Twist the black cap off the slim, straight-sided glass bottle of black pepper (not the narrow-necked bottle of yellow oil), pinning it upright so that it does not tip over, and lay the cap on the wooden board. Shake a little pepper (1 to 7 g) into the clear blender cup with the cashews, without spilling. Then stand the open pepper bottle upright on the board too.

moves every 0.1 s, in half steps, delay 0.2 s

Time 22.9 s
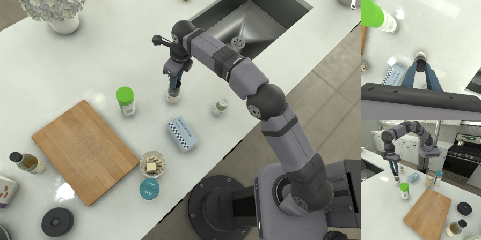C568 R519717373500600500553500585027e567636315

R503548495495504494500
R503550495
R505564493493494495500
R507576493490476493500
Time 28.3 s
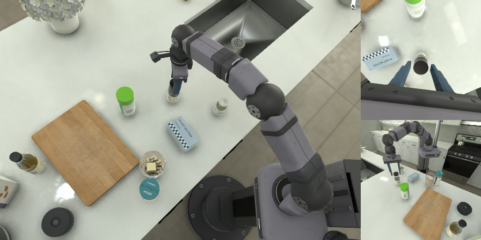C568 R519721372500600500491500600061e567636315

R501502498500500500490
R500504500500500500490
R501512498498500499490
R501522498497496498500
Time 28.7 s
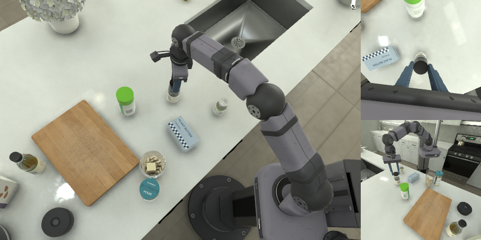C568 R519721372500600500491500600044e567636315

R501524498497478498500
R501524498497454498500
R501524498497426498500
R501524498497404498500
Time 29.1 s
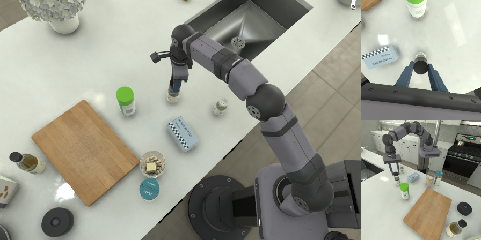C568 R519721372500600500484500599044e566636315

R501524498497392498500
R501524498497390498500
R501524498497390498500
R501524498497390498500
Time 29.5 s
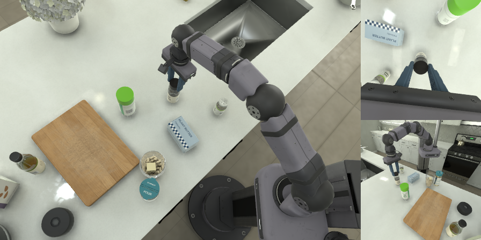C568 R519721372500600500427500568044e566637315

R501524498497390498500
R501526498497392498500
R501526498497392498500
R501526498497390498500
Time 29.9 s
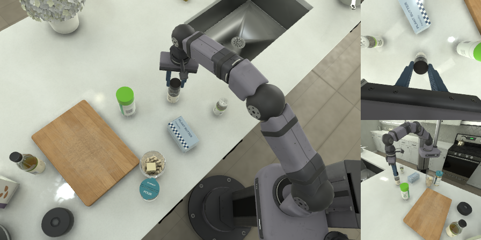C568 R519721372500600500400500493044e567636315

R501526498497390498500
R501526498497390498500
R501526498497390498500
R501526498498390499500
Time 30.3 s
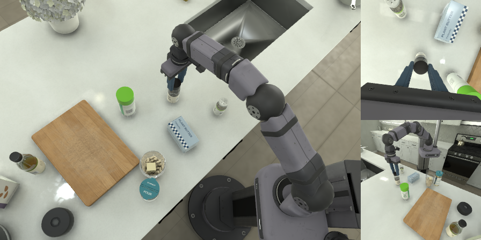C568 R519721372500600500428500430044e566637315

R499528497498390499500
R499528497497390498500
R499528497496390499500
R499528497496390499500
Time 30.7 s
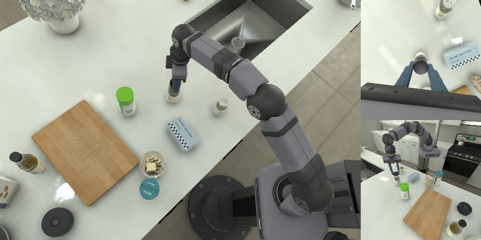C568 R519720372500600500512500401044e567636315

R499528497497390498500
R499528497496390499500
R501528496496390499500
R501526496496398499500
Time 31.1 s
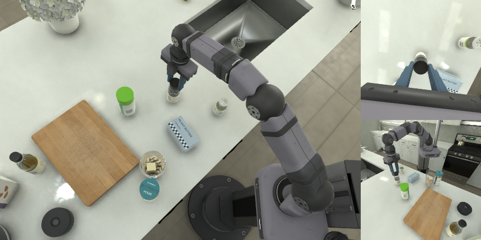C568 R519720372500600500581500441044e566637315

R499516497498436499500
R498504499500476500500
R498494499
R500482500
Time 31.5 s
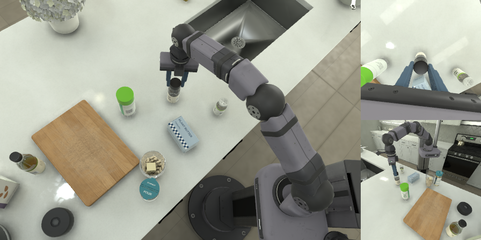C568 R519720372500600501600500504044e567636315

R500470500
R500470500
R500478500
R500484500
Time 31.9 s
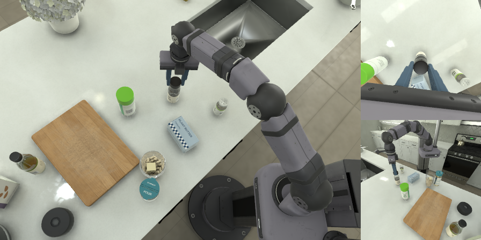C568 R519717372500600500600500506044e567635314

R500492500
hold
hold
hold
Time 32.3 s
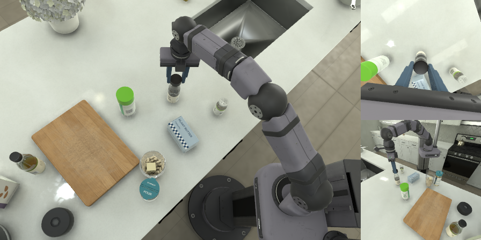C568 R519713372500600500600500506044e567634314

hold
R500488500
R498474499
R495458497500504500500
R487450491500512500500
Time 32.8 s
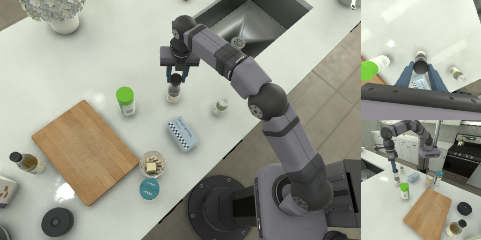C568 R518711372500600500600500506044e567634314

R471454478499524502500
R454468464499540502500
R436488452502556501500
R425508439502568501500
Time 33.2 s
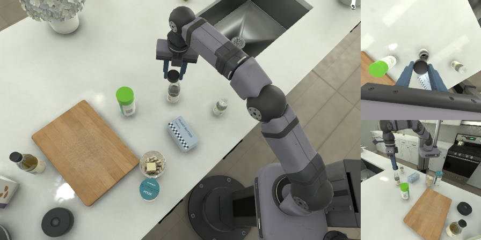C568 R514701369499600500600501492044e566634313

R421518432501574503500
R423518428499576504500
R426518423498576506500
R429520420498576506500
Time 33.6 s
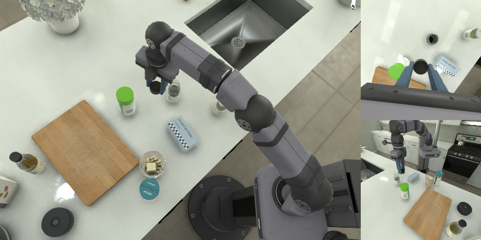C568 R498703356499600502583502444044e559636307

R431520417498576506500
R433520413497576505500
R438518410497576505500
R442518407495576507500
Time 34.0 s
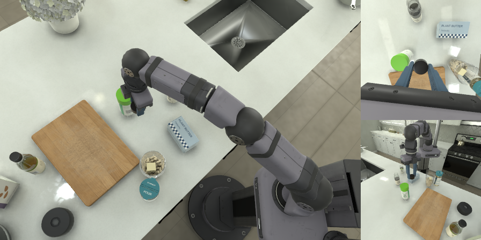C568 R482707338496600503539504408044e552637299

R446518402494578505500
R450518403494576505500
R454524404494572505500
R458528409493568507500
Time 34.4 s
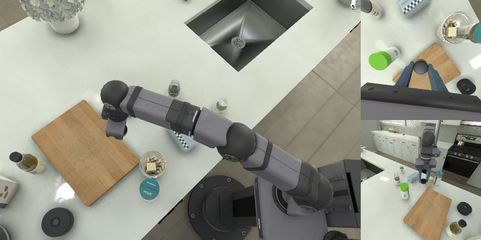C568 R470711317493600503482502402044e547639289

R465544428494556505500
R469562450495540504500
R472584474496524502500
R478596490497510501500
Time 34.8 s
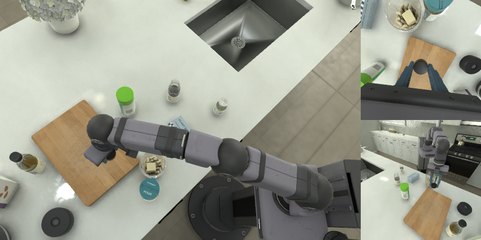C568 R461719299491600503441497420044e543642281

R483592500499504502500
R486580503
R492560502
R497542501
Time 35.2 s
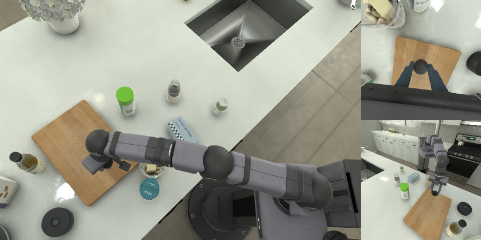C568 R457739297490600502434495425044e538655280

R499522502
R500512500
hold
R500502500500500500522
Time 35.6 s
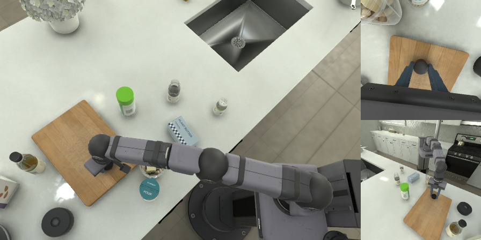C568 R456747297490599502434495425044e537662280

hold
hold
hold
hold
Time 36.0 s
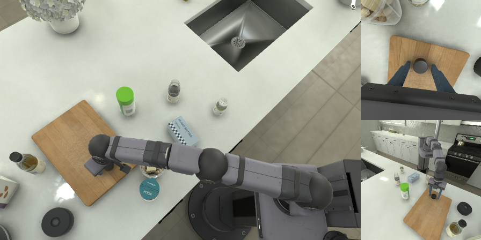C568 R456747297490599502434495425066e537663280

hold
R500488500
R500474500
R503454499
R506438499500500500518
R511418498
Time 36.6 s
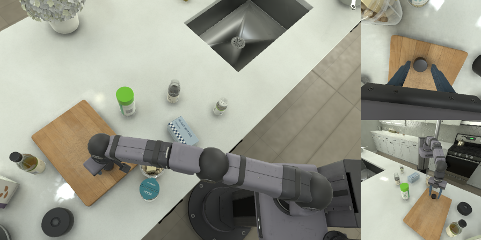C568 R456745297490599502434495425066e537661280

R517408500
R526414508497506498500
R533430523491514496500
R540456544483526496500
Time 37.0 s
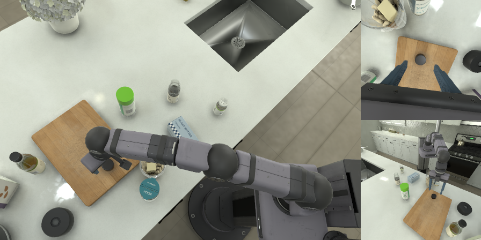C568 R458728297489599502434495425084e540648279

R548478562477536494500
R556498577471546492500
R560508587467552495500
R563510589465556495500
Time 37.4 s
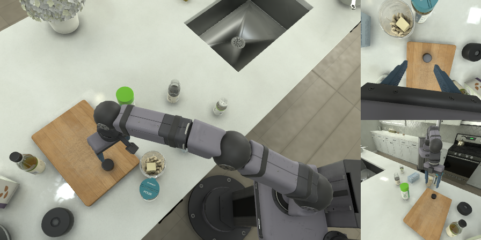C568 R467717305492599493421489439084e545641286

R565504590465556495500
R567498587463556497500
R567494587464556500500
R568488585463556501500
